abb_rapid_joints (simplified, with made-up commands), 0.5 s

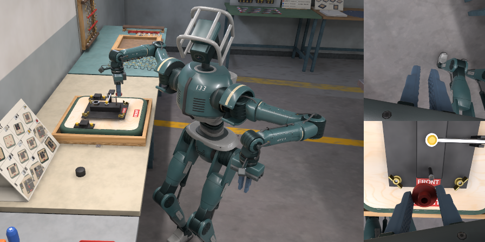R joints 82 127 -74 131 -80 95 35, 180 -480 201, -1 0 -100, -50 -87 0, 35. L joints 72 102 -67 121 97 -93 26, 295 453 187, -1 -1 -100, 11 -99 1, 14. Torso joints 399. Base. Camera 1181 964 1030, -63 -60 -50, -71 71 4
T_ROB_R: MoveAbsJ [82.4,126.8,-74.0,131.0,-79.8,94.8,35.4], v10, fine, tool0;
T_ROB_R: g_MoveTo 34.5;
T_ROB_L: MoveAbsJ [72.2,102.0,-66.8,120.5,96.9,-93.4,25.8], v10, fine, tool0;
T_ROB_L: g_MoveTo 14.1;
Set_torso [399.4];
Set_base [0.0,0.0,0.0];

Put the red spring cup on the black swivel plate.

T_ROB_R: MoveAbsJ [83.9,125.6,-79.1,127.2,-83.4,93.0,32.2], v60, fine, tool0;
T_ROB_R: g_MoveTo 29.0;
T_ROB_L: MoveAbsJ [72.0,102.1,-67.3,120.6,96.6,-92.7,25.7], v10, fine, tool0;
Set_torso [402.9];
Set_base [-0.1,-0.1,0.0];
